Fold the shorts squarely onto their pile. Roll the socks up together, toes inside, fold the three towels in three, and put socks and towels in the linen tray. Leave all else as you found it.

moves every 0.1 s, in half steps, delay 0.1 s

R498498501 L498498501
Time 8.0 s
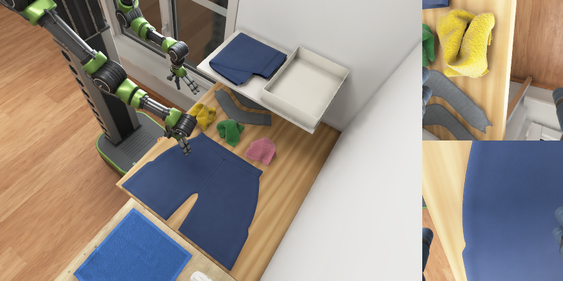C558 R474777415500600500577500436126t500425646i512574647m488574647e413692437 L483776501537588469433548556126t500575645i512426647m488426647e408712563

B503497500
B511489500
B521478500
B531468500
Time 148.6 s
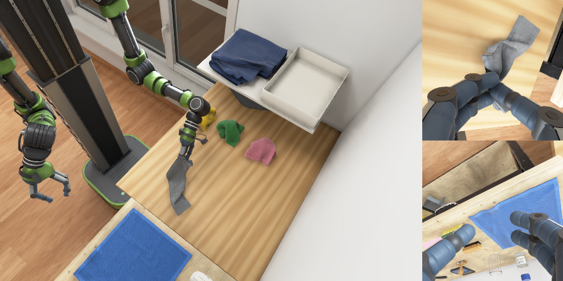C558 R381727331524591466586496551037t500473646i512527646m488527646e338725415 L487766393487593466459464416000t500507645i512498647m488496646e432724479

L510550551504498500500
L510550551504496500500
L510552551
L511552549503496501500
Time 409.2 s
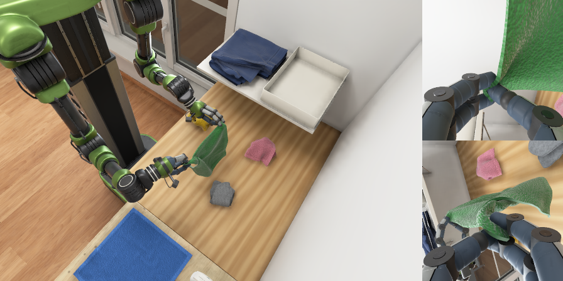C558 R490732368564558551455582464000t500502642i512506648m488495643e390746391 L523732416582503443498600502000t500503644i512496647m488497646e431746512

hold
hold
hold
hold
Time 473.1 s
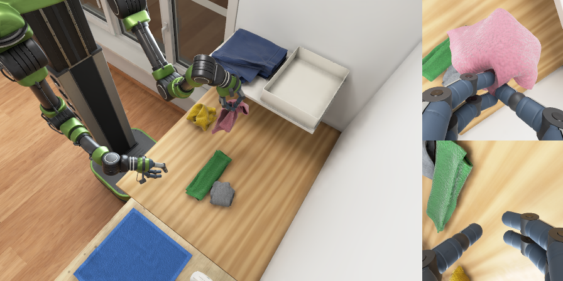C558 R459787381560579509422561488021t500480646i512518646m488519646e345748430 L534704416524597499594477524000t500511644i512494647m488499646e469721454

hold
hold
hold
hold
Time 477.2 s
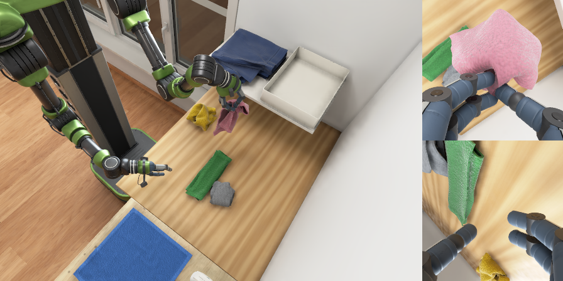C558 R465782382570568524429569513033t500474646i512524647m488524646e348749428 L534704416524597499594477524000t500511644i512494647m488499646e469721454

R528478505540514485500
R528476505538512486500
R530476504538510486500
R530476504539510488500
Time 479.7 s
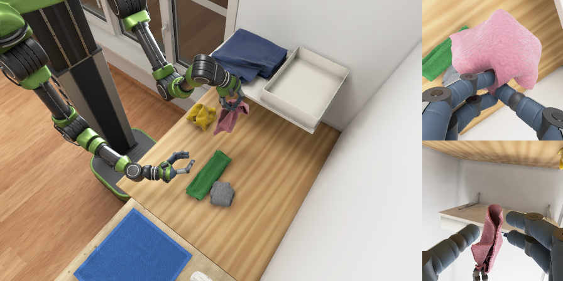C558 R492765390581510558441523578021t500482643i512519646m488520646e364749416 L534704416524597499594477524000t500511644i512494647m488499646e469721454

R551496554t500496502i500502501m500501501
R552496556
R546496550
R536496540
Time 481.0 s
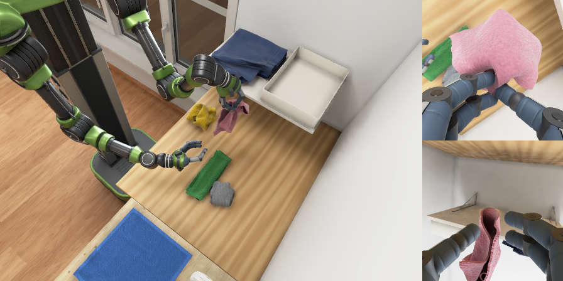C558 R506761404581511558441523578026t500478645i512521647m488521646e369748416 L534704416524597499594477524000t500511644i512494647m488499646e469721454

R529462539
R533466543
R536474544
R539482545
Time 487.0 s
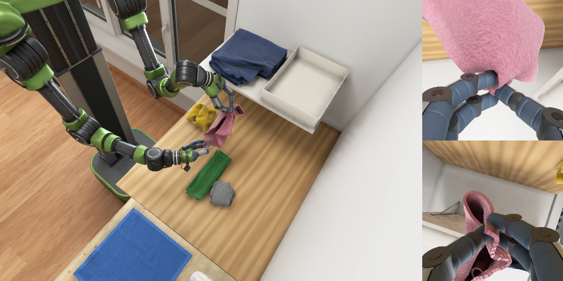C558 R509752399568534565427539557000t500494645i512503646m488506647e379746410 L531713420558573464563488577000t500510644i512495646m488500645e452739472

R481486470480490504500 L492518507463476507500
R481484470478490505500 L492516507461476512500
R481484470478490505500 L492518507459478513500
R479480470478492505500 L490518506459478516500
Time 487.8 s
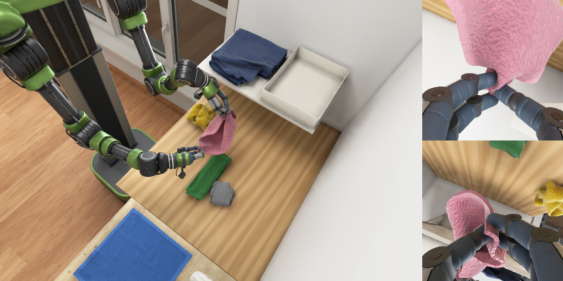C558 R502747388559554560419545538000t500495645i512502646m488505647e383744405 L529719421561560449539533586000t500510644i512495646m488500645e449743479

R480474472479492507500i500477487 L488524502459480513500
R480472472479492507500 L488522502458480514500t500473484
R481472474477492508500 L488524502458478514500
R485472477478492510500 L488524502459478516500
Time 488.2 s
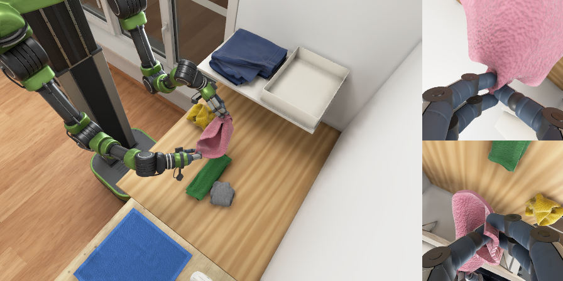C558 R499743383553565554416546527000t500494645i512502646m488505647e385743402 L527724421564551443523559578000t500510644i512495646m488500645e446745485

R486472478478492510500 L487524501461478517500
R487472480478492510500 L487524501461478517500
R488472482478494510500 L488524500460478518500
R489472484480494509500 L487524501461478520500
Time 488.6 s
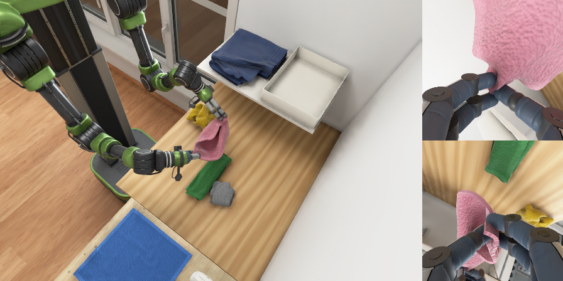C558 R497739379548573549412544519000t500494645i512502646m488505647e389741399 L525727420567545440509574566000t500510644i512496646m488500645e442747489

R490472487480494509500 L487522501462480521500
R493472488483492510500 L486524499463484523500
R494472490483492510500 L485526497463488528500
R494470490485492511500 L484528495464492529500
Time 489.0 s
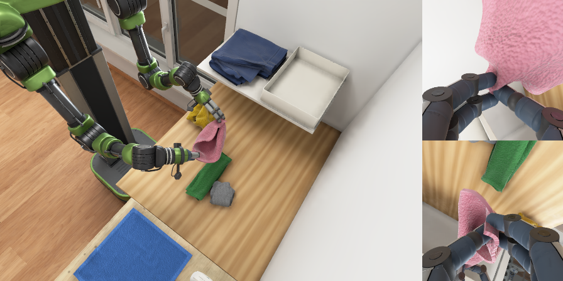C558 R496735377542581542410541511000t500495645i512502646m488505647e393738397 L523732420568540438493587548000t500509644i512496646m488500645e439748494

R494470490485494511500 L483528494463492532500
R495470491485494511500 L480528493463492532500
R495470491484494509500 L479528491463492532500m500517489
R495468491484492509500 L476528490465492531500
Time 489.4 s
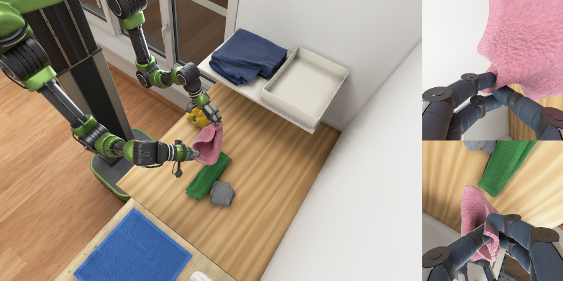C558 R495730375536586536407537504000t500495645i512502646m488505647e397736394 L520737418564538433475593528000t500509643i512495646m488505643e436748498

R493470492485492511500 L475530489465494531500
R496468493485492511500 L474528487463494532500
R497470495485494511500 L476530486463492532500
R497468495484494509500 L476528486462492530500
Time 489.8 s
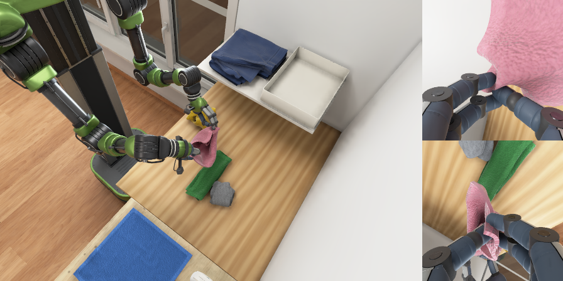C558 R494725373529591530405531497000t500495645i512502646m488505647e402732392 L516742416560534428457590507000t500508643i512495646m488505643e431749502

R497470495484494509500 L475528484464492529500
R498470497484494509500 L475526484465492531500
R496472497485492511500 L472524483465492531500
R499472498485492511500 L474524482463494532500
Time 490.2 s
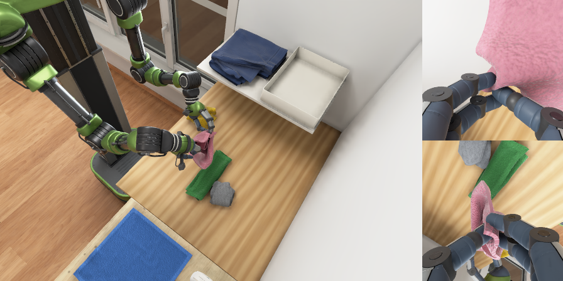C558 R494721372523595523404526491000t500495645i512502646m488505647e407728391 L513746413558529424442580486000t500508643i512495646m488505643e427749506

R499472498485492511500 L474524482465494531500
R500468500486492508500 L472524479467498535500
R501466502488492507500 L469526476473504538500
R501464502488490507500 L467526473474508540500
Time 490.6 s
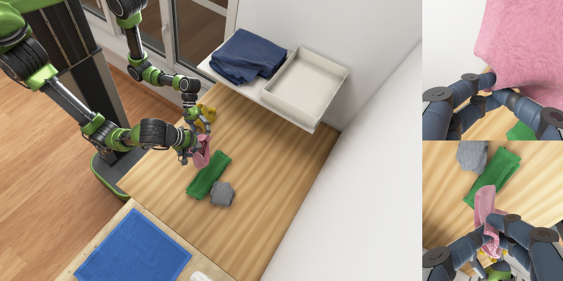C558 R494716372517597516403520485000t500495645i512502646m488505647e412724390 L508751409554525420428563471000t500508643i512496646m488505643e423749508

R501466502488490507500 L466524471475510541500
R500466500488490507500 L465524469475512541500
R500466500490490506500 L464524468477512540500
R501466502490490508500 L463524466477512540500
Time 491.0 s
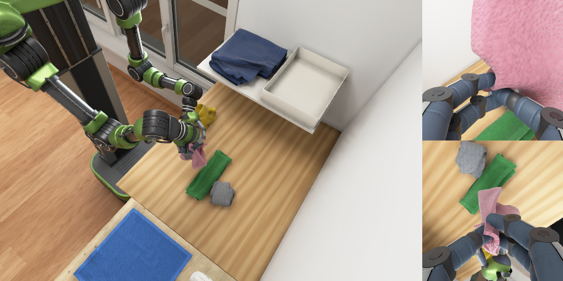C558 R495711371513599510404515478000t500495645i512502646m488505647e417720390 L502755403543525413414540468000t500508643i512496646m488505643e424749508

R502468503490490508500 L459522463477510540500
R502468503488488507500 L459520463475510541500
R502470503488488507500 L461518462476510539500
R502474503491490505500 L465516467480510534500
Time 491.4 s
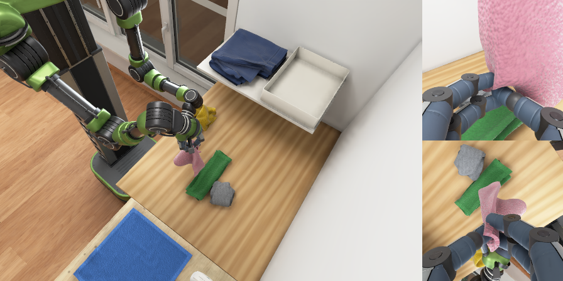C558 R495706372508600505405509471000t500495645i512502646m488505647e421716389 L496759397533521408406514470000t500508643i512496646m488505643e426749507

R500480504493494504500 L474512473483508528500
R499486503 L482506485
hold
hold
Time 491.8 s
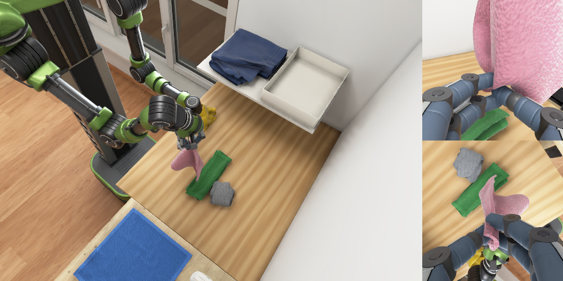C558 R496704372506600502405507469000t500495645i512501646m488505647e423713390 L493760393527518405404501472000t500508643i512496646m488505643e427749506

hold
hold
hold
hold
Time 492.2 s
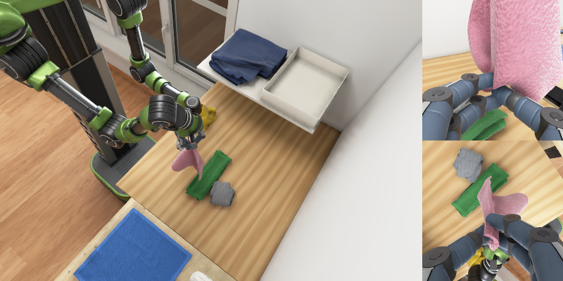C558 R496703372506600502405507469000t500495645i512501646m488505647e423713390 L492760393527518405404500472000t500508643i512496646m488505643e427749506

hold
hold
hold
hold
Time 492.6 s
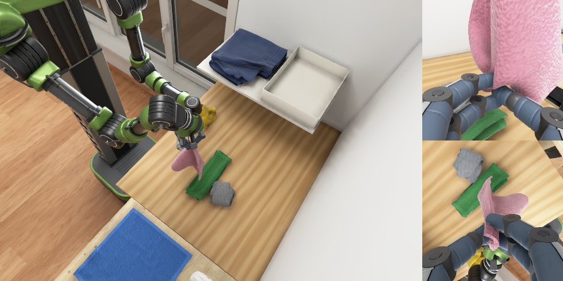C558 R496703372507600502405507469000t500495645i512501646m488505647e423713390 L492760393527518405404501472000t500508643i512496646m488505643e427749506

hold
Lt500477486i500520489m500514491
Lt500489493i500508494m500501497
Lt500508500i500489499m500481502
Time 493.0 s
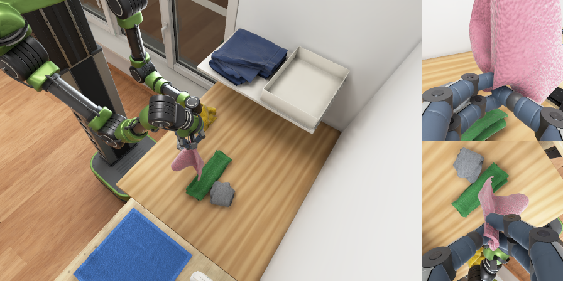C558 R496703372507600502405507469000t500495645i512501646m488505647e423713390 L492760393527518405404501472000t500508643i512495646m488504644e427749506

Lt500519503i500479501m500473503
Lt500522503i500479501m500477503
Lm500481502
Lt500506501i500493501
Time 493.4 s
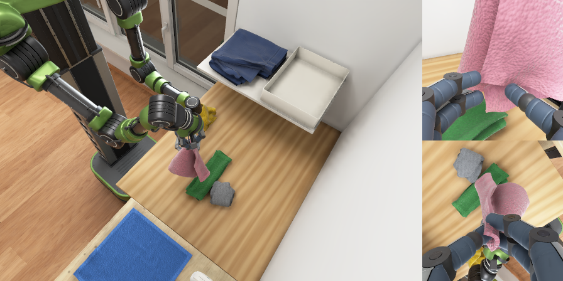C558 R496703372507600502405507469000t500495645i512501646m488505647e423713390 L492760393527518405404500472033t500527645i512475646m488479646e427749506

Li500499500
hold
Lt500499500
hold
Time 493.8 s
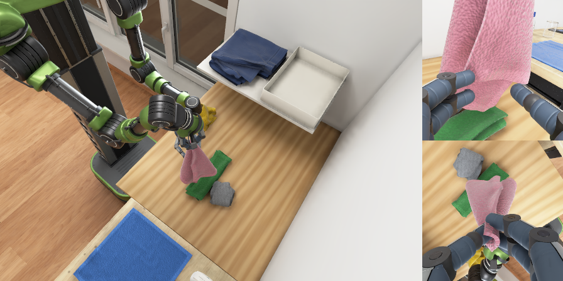C558 R496703372507600502405507469000t500495645i512501646m488505647e423713390 L492760393527518405404500472038t500528646i512473646m488473647e427749506

hold
hold
hold
hold
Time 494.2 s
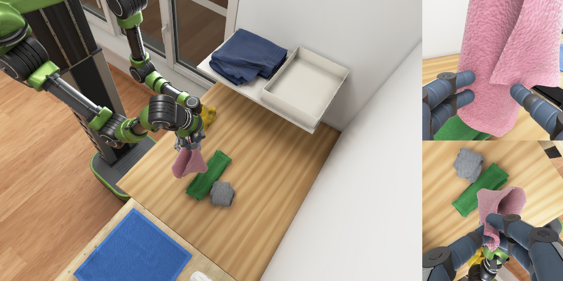C558 R496703372507600502405507469000t500495645i512501646m488505647e423713390 L492760393527518405404500472037t500528646i512473646m488473647e427749506

hold
hold
hold
hold
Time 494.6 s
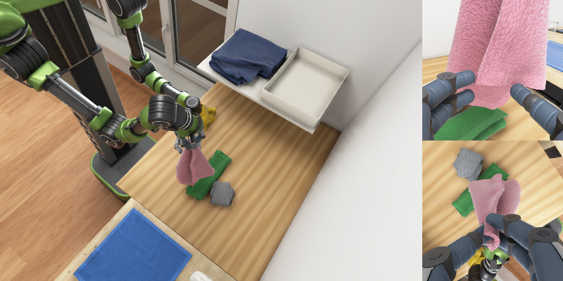C558 R496703372506600502405507469000t500495645i512501646m488505647e423713390 L492760393527518405404500472037t500528646i512473646m488473647e427749506

hold
hold
hold
hold
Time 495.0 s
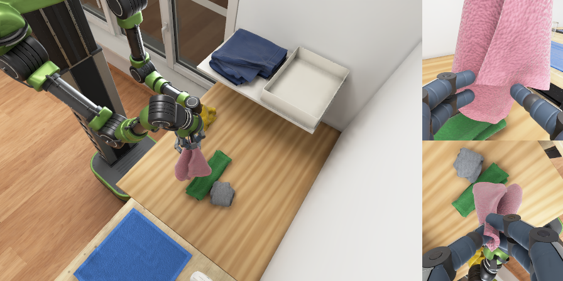C558 R496703372507600502405507469000t500495645i512501646m488505647e423713390 L492760393527518405404500472037t500528646i512473646m488473647e427749506

hold
hold
hold
hold
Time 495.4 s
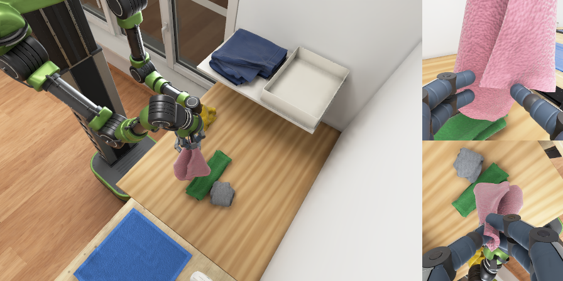C558 R496703372507600502405507469000t500495645i512501646m488505647e423713390 L492760393527518405404500472037t500528646i512473646m488473647e427749506

hold
hold
hold
hold
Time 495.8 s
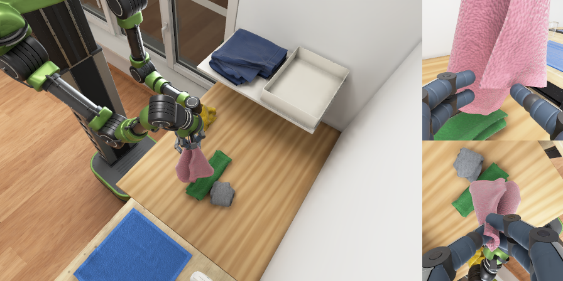C558 R496703372507600502405507469000t500495645i512501646m488505647e423713390 L492760393527518405404500472037t500528646i512473646m488473647e427749506

hold
hold
hold
hold
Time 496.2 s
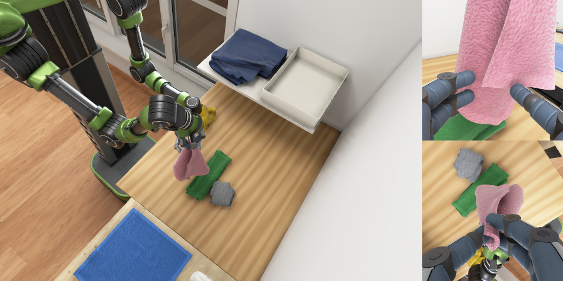C558 R496703372506600502405507469000t500495645i512501646m488505647e423713390 L492760393527518405404500472037t500528646i512473646m488473647e427749506

hold
hold
hold
hold
